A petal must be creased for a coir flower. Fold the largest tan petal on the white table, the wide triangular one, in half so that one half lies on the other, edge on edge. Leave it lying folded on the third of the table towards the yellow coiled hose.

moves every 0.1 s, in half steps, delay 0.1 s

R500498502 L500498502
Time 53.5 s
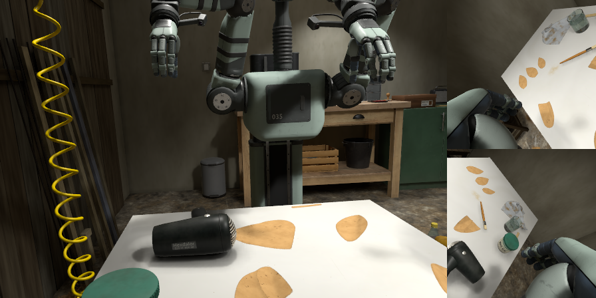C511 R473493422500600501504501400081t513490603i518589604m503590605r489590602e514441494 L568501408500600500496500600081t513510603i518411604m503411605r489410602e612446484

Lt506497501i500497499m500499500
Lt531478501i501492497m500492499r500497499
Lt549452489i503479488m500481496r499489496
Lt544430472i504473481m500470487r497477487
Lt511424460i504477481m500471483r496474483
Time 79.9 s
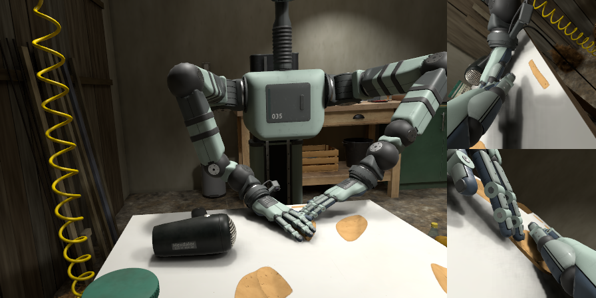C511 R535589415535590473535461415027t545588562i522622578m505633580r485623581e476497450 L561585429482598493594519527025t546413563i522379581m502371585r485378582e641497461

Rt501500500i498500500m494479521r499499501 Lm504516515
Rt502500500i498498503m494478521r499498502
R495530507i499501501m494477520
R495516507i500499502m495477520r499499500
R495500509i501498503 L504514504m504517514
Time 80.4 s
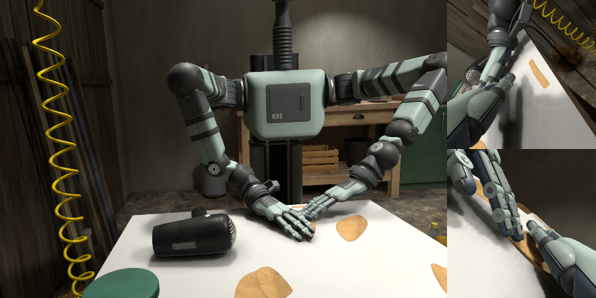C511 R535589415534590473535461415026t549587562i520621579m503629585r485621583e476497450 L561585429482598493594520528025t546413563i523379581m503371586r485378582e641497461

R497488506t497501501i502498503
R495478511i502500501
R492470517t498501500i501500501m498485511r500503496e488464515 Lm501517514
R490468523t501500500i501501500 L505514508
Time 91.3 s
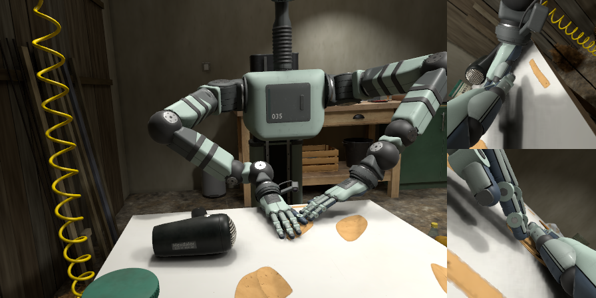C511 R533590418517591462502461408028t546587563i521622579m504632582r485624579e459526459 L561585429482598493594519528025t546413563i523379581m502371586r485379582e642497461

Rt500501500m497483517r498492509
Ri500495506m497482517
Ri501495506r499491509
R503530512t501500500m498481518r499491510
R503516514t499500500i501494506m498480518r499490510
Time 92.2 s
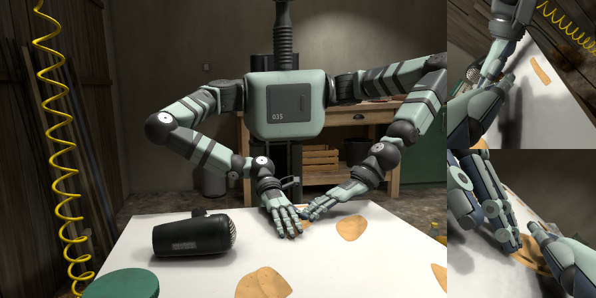C511 R534586418518591464501463407020t547587562i522616585m502622593r483616588e455528463 L561585428481598494594520528025t546413563i523379581m506371585r485379582e642497461

R493456507i500504496m501497502r501505495e481566550 Lm502515513
R492458503t501500500m502507495r501507492e504570540 Lm501515513
R496458500t501500500m502514489r501506494e525578532 L505508506
R496460498500498502500m502514488e547590529 L504502504
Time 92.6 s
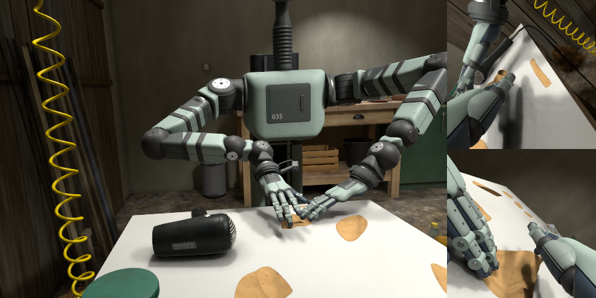C511 R534577419519592467500466406017t547587563i522620582m502614599r485618585e451540472 L561585429481598493594520528025t546413563i523379581m506372586r485379582e642497461

R494464499m501510491e569594527 L502496504m501514513
R490478499500502502500t499500500e556568516 L502490504m500512511
Re527530507 L500486502m499510509
Re504504500 L498486502m498507506
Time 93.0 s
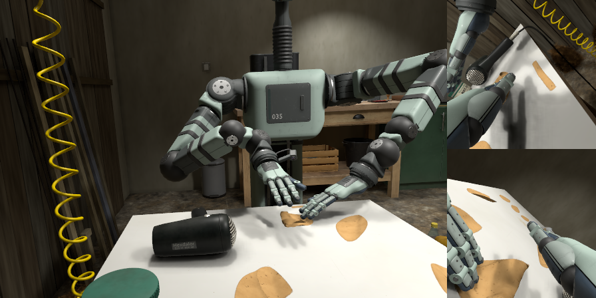C511 R532571419519593468501467406025t547587562i523620582m504629586r485622582e462558478 L561583429483598494594518528023t546413563i523379581m507376591r485379582e642495461

Re500500496 L498486502m498504503
Re498498496 L498482502m498501501
Re498498496 L498480502m499498498
Re498500498 L498480502m499493494
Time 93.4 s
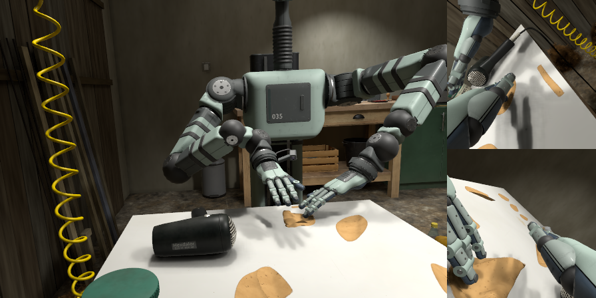C511 R532571418518593467500467406025t546587562i523620582m504629586r485622582e463558479 L561580429485599495595516527020t546413563i523379581m505383596r485379582e641492462

R498498502e498498498 L502478502m499492493
Re498498496 L504472502m500492492
Re498498496 L508470503m500495494
Re500498498 L506478503
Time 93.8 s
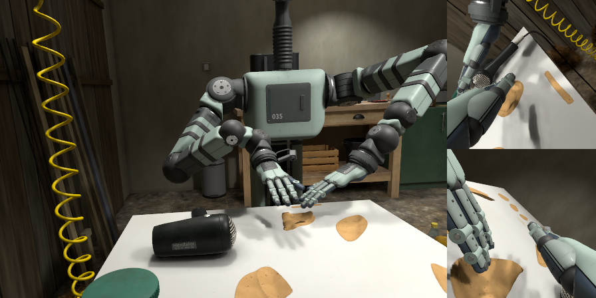C511 R532571418518593467500467406025t546587562i523620582m504629586r485622582e463558479 L561575429485599495595516528024t546413563i523379581m504374589r485379582e642489463

Re500498498
Re500498498
Re500498498
Re498500498
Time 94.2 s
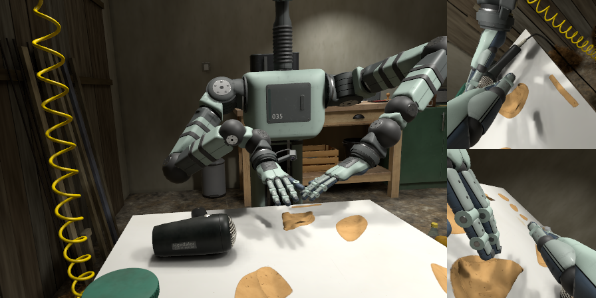C511 R532571418518593467500467406025t546587562i523620582m504629586r485622582e463558478 L562573429485599495595516527025t546413563i523379581m504372585r485379582e643487464

hold
hold
L502498502
hold
hold
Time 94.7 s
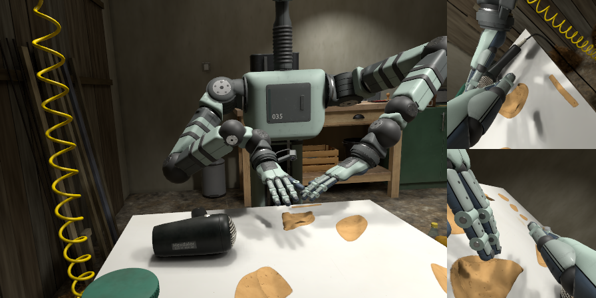C511 R532571418518593467500467406025t546587562i523620582m504629586r485622582e463558479 L562573429485599495595516527025t546413563i523379581m504372585r485379582e643487464

hold
hold
Re494476477
Re488458461
R500498502e486448457 L500500502
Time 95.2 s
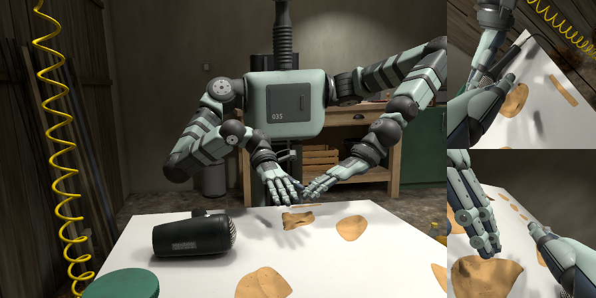C511 R532571418518593467500467406025t546587562i523620582m504629586r485622582e463557477 L562573429485599495595516527025t546413563i523379581m504372585r485379582e643487465

Re486448461
Re486444461
Re486442463
Re486436465
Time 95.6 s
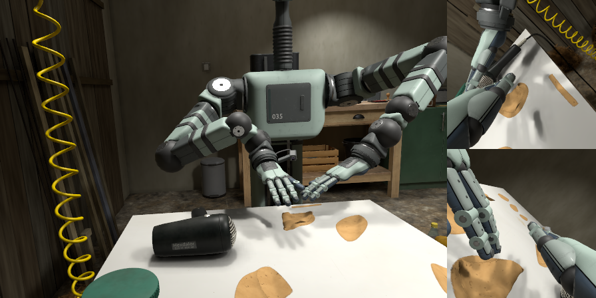C511 R532571418518593467500466406025t546587562i523620582m504629586r485622582e460546469 L562573429485599495595516527025t546413563i523379581m504372585r485379582e643487464

Re489436469
Re493436471
Re499434472
Re503432474
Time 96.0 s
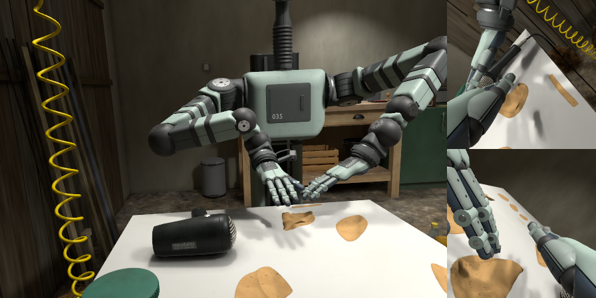C511 R532571418518593467501466406025t546587562i523620582m504629586r485622582e458533463 L562573429485599495595516527025t546413563i523379581m504372585r485379582e643487465

Re505432475
R500498504e510432479
Re514432480
Re518430482
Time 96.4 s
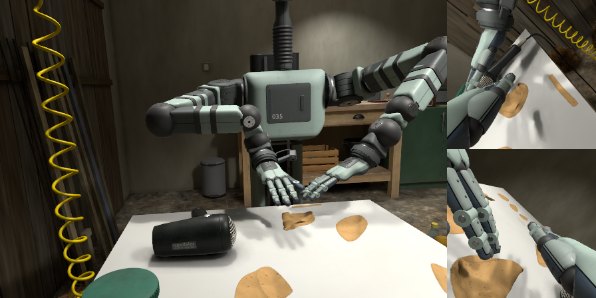C511 R532571418518593467501466406025t546587562i523620582m504629586r485622582e459518458 L562573429485599495595516527025t546413563i523379581m504372585r485379582e643487465

Re523432486
Re529430487
Re535428488
Re541424492
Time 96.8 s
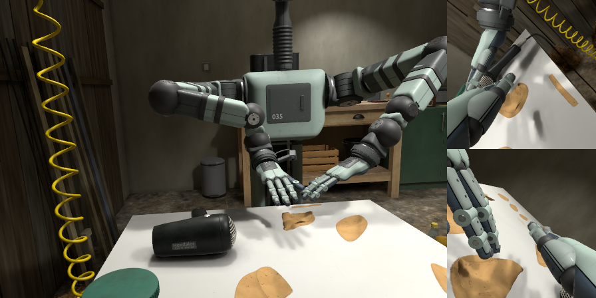C511 R532571418518593467501466406025t546587562i523620582m504629586r485622582e464504454 L562573429485599495595516527025t546413563i523379581m504372585r485379582e643487465

Re544428495 L500498502
R490484503e529430505 L512484503
R476466500e500428520 L531466505
R466442500500500500500 L551444509
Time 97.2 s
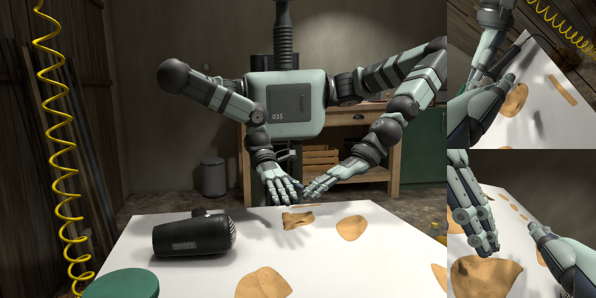C511 R531570418518593467501466406025t546587562i523620582m504629586r485622582e470490454 L563572429485599496595516528025t546413563i523379581m504372585r485379582e644487465

R456432503 L563434510
R452426501 L567428509
R454428499 L567430509
R462440498 L555440508
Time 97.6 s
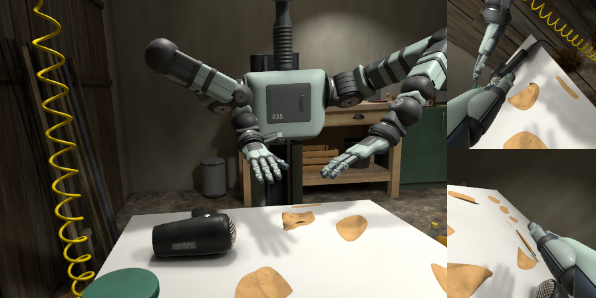C511 R522557418518593467501466406025t546587562i523620582m504629586r485622582e459479464 L575559430485599495595516528025t546413563i523379581m504372585r485379582e654480477

R470456499 L543454506
R482474500 L524472504
L510488501
R498498500
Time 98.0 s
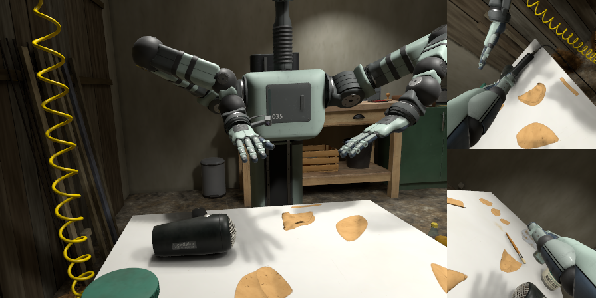C511 R516547417518593467501466406025t546587562i523620582m504629586r485622582e450476473 L585549431485599495595516528025t546413563i523379581m504372585r485379582e659476486

hold
hold
hold
hold
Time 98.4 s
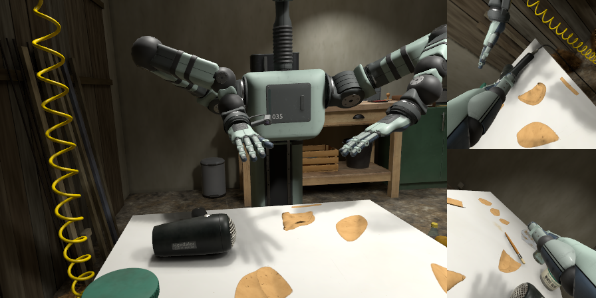C511 R516547417518593467501466406025t546587562i523620582m504629586r485622582e450476474 L585549431485599496595516528025t546413563i523379581m504372585r485379582e659476486

hold
hold
hold
hold
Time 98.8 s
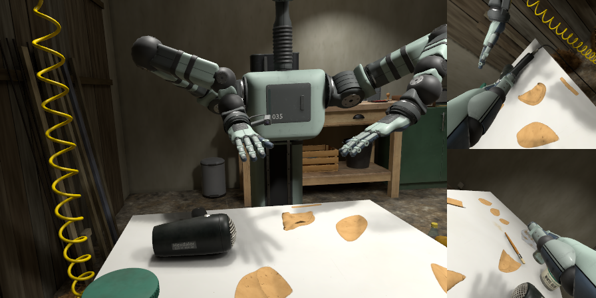C511 R516547417518593467501466406025t546587562i523620582m504629586r485622582e450476474 L585549431485599495595516528025t546413563i523379581m504372585r485379582e659476486

hold
hold
hold
hold
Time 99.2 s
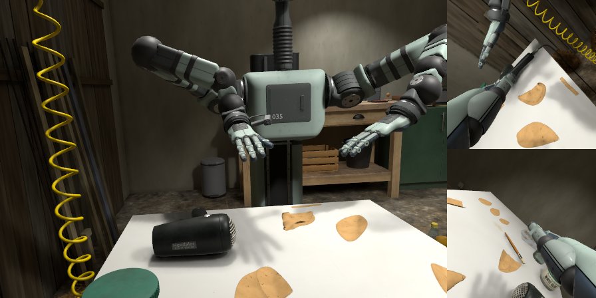C511 R516547417518593467501466406025t546587562i523620582m504629586r485622582e450476474 L585549431485599495595516528025t546413563i523379581m504372585r485379582e659476486

done
